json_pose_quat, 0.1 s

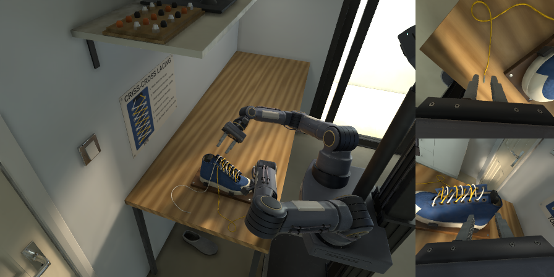R 559 -126 166, 34 84 -41, 83 -6 56, 42. L 349 78 66, 0 0 -100, 63 -78 0, 24. Base. Camera 363 818 1047, 21 -73 -65, -96 -28 0
{"right": {"position": [0.559, -0.126, 0.166], "rotation": [0.140, -0.508, -0.670, -0.523], "gripper": 0.042}, "left": {"position": [0.349, 0.078, 0.066], "rotation": [0.002, 0.942, 0.335, 0.002], "gripper": 0.024}, "base": [0.000, 0.000, 0.000]}

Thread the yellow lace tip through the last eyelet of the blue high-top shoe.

{"left": {"position": [0.344, 0.072, 0.040], "rotation": [0.002, 0.939, 0.343, 0.001], "gripper": 0.018}}
